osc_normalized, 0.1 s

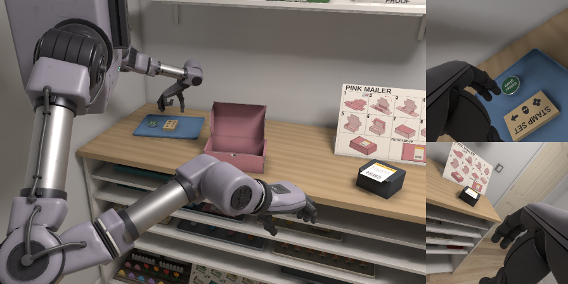R 450 -300 1095, 29 17 -94, 83 44 34, 52, tips 15 13 124, 24 80 126, 5 80 125, -14 81 121, -35 81 109. L 212 708 965, 1 -1 -100, 97 -26 1, 76, tips 15 -2 125, 25 -92 126, 5 -92 126, -11 -40 66, -27 -38 60. Base. Camera 228 -917 1593, 10 89 -44, 99 -10 1

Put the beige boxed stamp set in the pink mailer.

[0.000, 0.000, 0.000, 0.000, 0.000, 0.000, -0.08, 0.000, 0.000, 0.000, 0.000, 0.000, 0.000, 0.000, 0.000, 0.000, 0.000, 0.000, 0.000, 0.000, 0.000, 0.000, -0.001, 0.003, 0.001, 0.004, 0.002, 0.004, -0.58, 0.000, 0.000, 0.000, 0.000, 0.000, 0.000, 0.000, 0.000, 0.000, 0.000, 0.000, 0.000, 0.000, 0.000, 0.000, 0.000, 0.000, 0.000]
